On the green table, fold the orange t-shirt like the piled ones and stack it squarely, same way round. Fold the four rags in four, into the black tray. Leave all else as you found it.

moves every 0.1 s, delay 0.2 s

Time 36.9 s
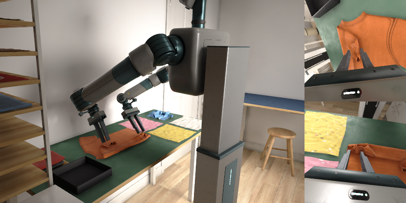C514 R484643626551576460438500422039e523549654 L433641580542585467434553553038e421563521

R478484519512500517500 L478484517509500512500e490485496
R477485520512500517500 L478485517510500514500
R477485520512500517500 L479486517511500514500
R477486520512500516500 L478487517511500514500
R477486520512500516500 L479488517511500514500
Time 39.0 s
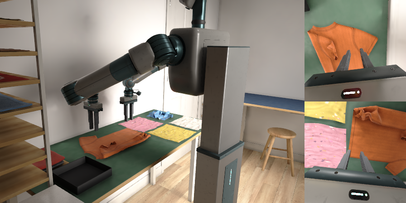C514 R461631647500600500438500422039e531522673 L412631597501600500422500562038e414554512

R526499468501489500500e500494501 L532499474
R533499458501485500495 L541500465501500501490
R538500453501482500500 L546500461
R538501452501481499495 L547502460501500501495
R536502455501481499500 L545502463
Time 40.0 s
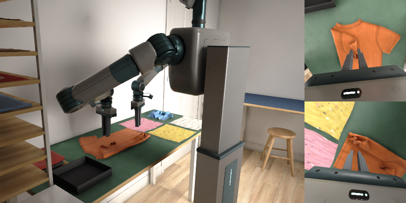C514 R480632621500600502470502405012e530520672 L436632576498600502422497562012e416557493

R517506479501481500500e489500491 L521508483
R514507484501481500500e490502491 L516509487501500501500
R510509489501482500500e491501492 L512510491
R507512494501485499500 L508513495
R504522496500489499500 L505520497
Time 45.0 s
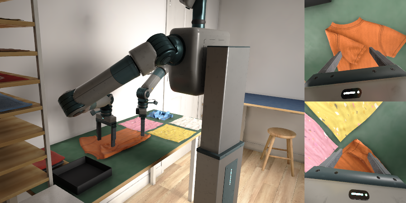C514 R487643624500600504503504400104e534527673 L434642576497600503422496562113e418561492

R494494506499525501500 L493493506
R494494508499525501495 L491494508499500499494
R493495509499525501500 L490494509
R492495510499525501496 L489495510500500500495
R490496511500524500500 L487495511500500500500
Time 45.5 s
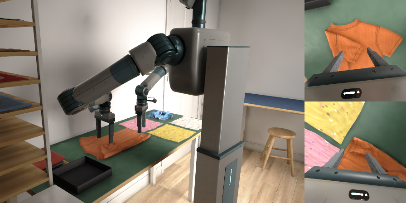C514 R485639626501600503473503404089e536527674 L432639578498600502422497562094e417559494

R489496512500524500495 L486495512500500500494
R488496513500525500500 L484496513
R488496513499525501495 L484496513499500499494
R487497514499525501500 L483497514
R487497514499525501495 L483496515499500500494
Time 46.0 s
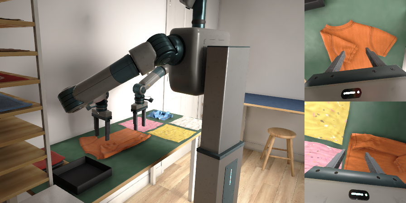C514 R481638630501600502443503418080e538529675 L427638583499600502422498562083e416558498

R487498515500525501500 L483497515500500500500
R487498515500525501495 L483497514500500500494
R487498514500524501500e500503499 L483498514
R487498514499524501495e498502498 L483498514500500500495
R487498513499524501500 L484498514
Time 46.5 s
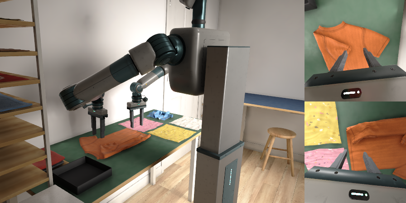C514 R475637636501600501419501441065e539530675 L420637588499600501422499562066e416557503

R487499513499525501496 L484498513499500500496
R488499513500525501500 L484499514
R487500513500525501496 L483499514500500500496
R486500514500525500500 L482500514
R485501515500525500496 L481501515500500500496
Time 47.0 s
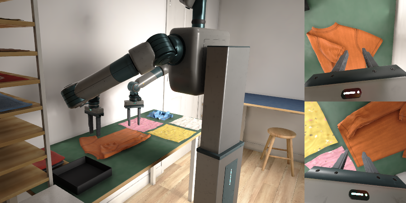C514 R470637641500600500405500470056e538531675 L413637594500600500422500562057e416556509

R484502515500525500500 L480502517
R484504516500525500496 L479503518500500500496
R484505516500524501500 L479504518
R484505517501525501496 L479505517500500501496
R484506516501525501500 L480506517
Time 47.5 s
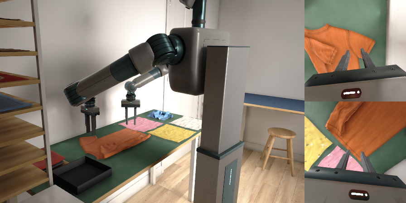C514 R464638647501600499400501503044e537533673 L406638600501600500422501562045e416555517

R485508514501525500496 L481507516500500501497
R487509513500524500500 L483509514
R489511511500525500496 L485510512501500500496
R491512509500525501500 L489512510
R494513507501524501500 L492513507
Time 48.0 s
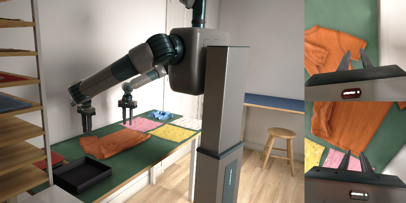C514 R458641653500600500406500535036e533537669 L398641607501600500422501562038e418555526

R497516504501518501500 L496516504500500501500
R499519502500512501500 L498519502
R500520500 L500520500
R501519500500503500500 L501518500
R501513500 L501512500
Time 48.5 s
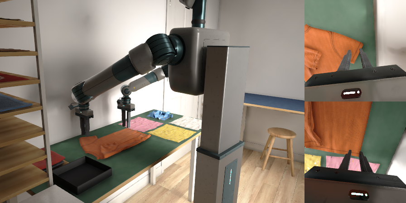C514 R455647656500600500420500560032e532541666 L394646610501600500422500562034e420557531

L501506499
R501502500500500500497
R501501500500500500509 L501501499500500500497
hold
hold
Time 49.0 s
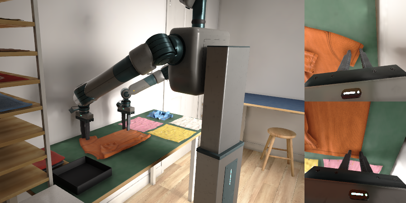C514 R455651656500600500422500562030e531545664 L394651610500600500422500562034e422559533

hold
hold
R502501499500500501495 L502500499500500500497
R503501498500500501490 L503500498500500500492
R504501498
R504501498500500500496 L504500497500500500495
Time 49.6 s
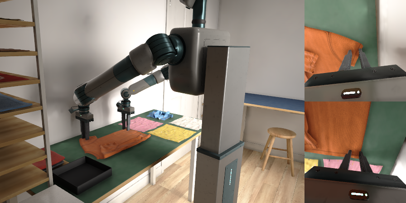C514 R455651656500600500422501562026e530545663 L394651610500600500422500562028e422559533

R505501497 L505500497
R505501497500500500495 L505500497500500500495
R505501497 L505500497
R505501497500500500497 L505500497500500500496
R505501497 L505500496
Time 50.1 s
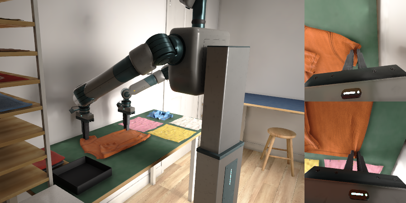C514 R456651655500600500422500562012e531544664 L395651609500600501422500562013e422559531

R505501497500500500495 L505501496500500500495
R505501497 L505500497500500500495
R505501497 L505500497
hold
hold
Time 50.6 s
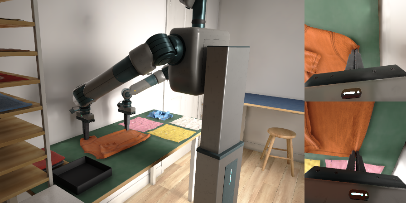C514 R457651654500600500422500562004e532544665 L396651608500600501422499562002e422560529

R503501498500499500500
R503501499
hold
hold
R503498499 L503495498
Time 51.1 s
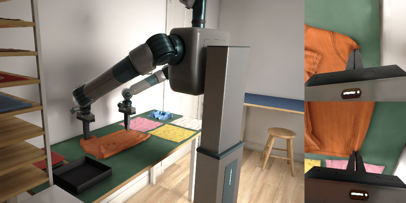C514 R457651654500600500422500562004e533544665 L396651608500600501422499562002e421560529

R504496498 L506489496e495494498
R504492498 L509481493
R505488497 L512473491
R505486497 L515470489
R506486496501500501500 L516470488
R507488496502500502500 L518471487501500502500
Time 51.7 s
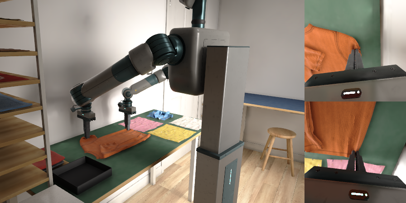C514 R458650653500600500421500562004e533543666 L398647606500600501422499562002e419558525

R508489495503500503500 L519472486502500503500
R508490495503500504500 L522474485503500504500
R509490494503500505500 L523476484504500505500
R509491494504500506500 L524479482504500505500
R510492493504500507500e509493510 L525482482504500506500
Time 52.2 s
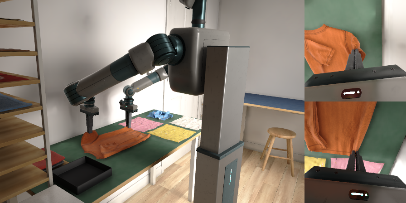C514 R460646652497600502422496562004e536540670 L405637601497600503422496562002e416555515

R511494493505500507500 L526484481505500506500
R511495493505500507500 L527487481505500507500
R511496492506500507500 L527490480506500507500
R511496492506500508500 L528494480506500507500
R511498492505500507500 L527498480505500507500
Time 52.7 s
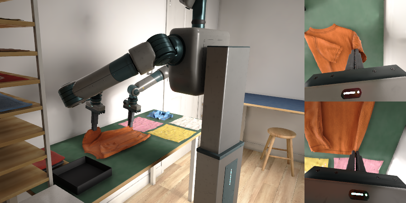C514 R463643649489599509422486561004e540537674 L413630594489599509423486562002e414554503

R510500492505500507500 L528504480505500506500
R510502493505500507500 L528508481505500506500
R511503493505500507500 L527511481505500506500
R510504493505500507500 L526513481504500506500
R510504493504500506500 L525514482504500506500
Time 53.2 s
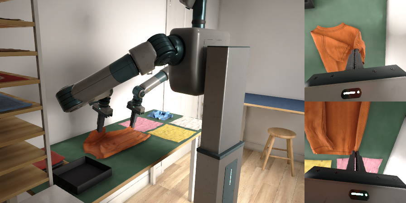C514 R467643646480597516424475560004e544539676 L423630586480597516424474560002e416557493

R509504494504500506500 L525516483504500505500
R508504495504500505500 L524518483504500505500
R508505495504500505500 L523520484504500505500
R507505495503500504500 L521522484503500504500e512513488
R507505495503500504500 L519522486503500504500e511512490
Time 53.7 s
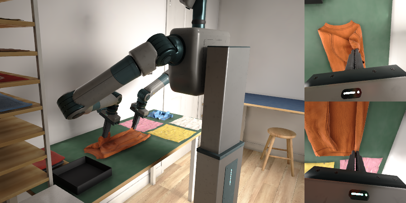C514 R470644644473594522426465558004e548543676 L432636579473594522427465558002e420562486

R506505496503500504500 L516521488502500504500
R505504497 L513518491502500503500
R504503498502500503500 L510514494
L507508496501500501500
hold
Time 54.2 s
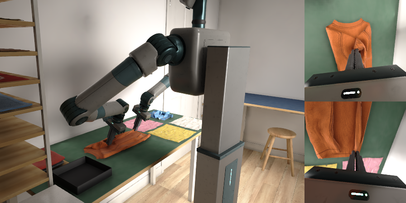C514 R472647642468591525428459556004e550546675 L439644574468591526429459557002e425567481

hold
hold
hold
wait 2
R499498501500500500510 L499498501500500501509
R497497503500500500522 L497497502500500501520
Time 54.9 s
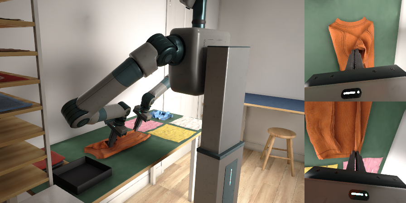C514 R472647642467591526429457556004e551547675 L440646573468591526429458556002e426568480

R495496504 L496497503
R495495504 L497495503500500500500
R500494501499500499500e495492501 L502491500500500499500
R505492497498500498500 L508485495499500498500
R511490492497500496500 L513478491497500496500
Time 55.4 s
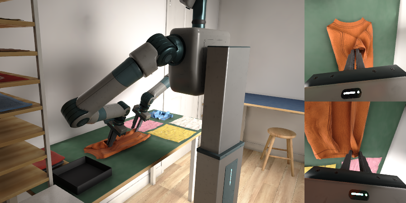C514 R471646643467591526429458556026e550547675 L439645574467591526429458556021e425568481

R514487490496500494496 L515474489496500495497
R513487490494500492500 L513477491494500492500
R510486493493500491494 L508483495492500490495
R506488495491500489500 L500489500491500488500
R504489497490500487494 L493493505490500487495
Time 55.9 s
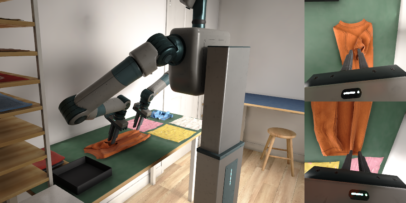C514 R474642640473594522426465558016e549543677 L443638571473594522427465558014e423565480

R500489498489500486500 L485494511490500486500
R498489499489500486500 L478495517490500486500
R495490500490500487500 L473496520490500487500
R494491501491500488497 L472496522491500489500
R493493502493500491500 L474497520493500491500
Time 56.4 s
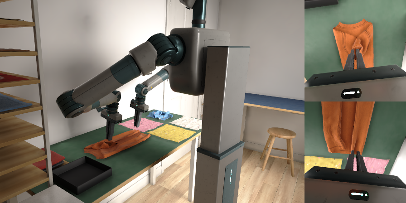C514 R475639639489599509422486561010e546536678 L438636574489599509422486562008e419560487

R493494502495500493500 L479497517495500493503
L486498511497500496503
L493498506499500498495
hold
hold
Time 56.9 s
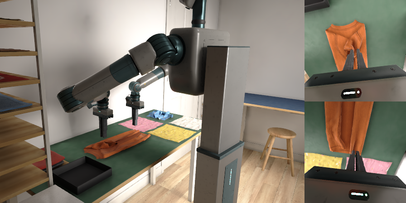C514 R472637640500600500421499562004e541533676 L430635581500600500422500562003e416557497

hold
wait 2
R499502502499500500500 L498503502499500500500
R497506503499500499500 L495507505499500499500
R495511505498500498500 L492513509498500497500
R494516505498500498500 L490519511497500497500
